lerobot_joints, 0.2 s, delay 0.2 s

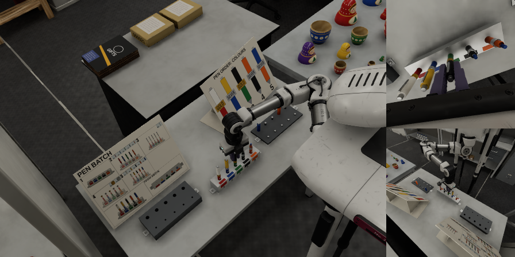R joints 57 90 -90 133 -91 90 -91, 591 55 116, 1 -1 -100, -23 -97 0, 14. Torso joints 660. Base. Camera -41 640 1362, 54 -35 -77, -66 -74 -13
{"j1.pos": 57.2, "j2.pos": 90.4, "j3.pos": -90.4, "j4.pos": 132.7, "j5.pos": -90.6, "j6.pos": 89.6, "j7.pos": -91.3, "grip.pos": 13, "t1.pos": 660.2, "forward.pos": 0.0, "left.pos": 0.0, "turn_left.pos": 0.0}

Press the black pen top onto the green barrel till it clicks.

{"j1.pos": 57.3, "j2.pos": 90.3, "j3.pos": -90.7, "j4.pos": 132.7, "j5.pos": -90.9, "j6.pos": 89.4, "j7.pos": -91.5, "grip.pos": 28, "t1.pos": 660.2, "forward.pos": 0.0, "left.pos": 0.0, "turn_left.pos": 0.0}
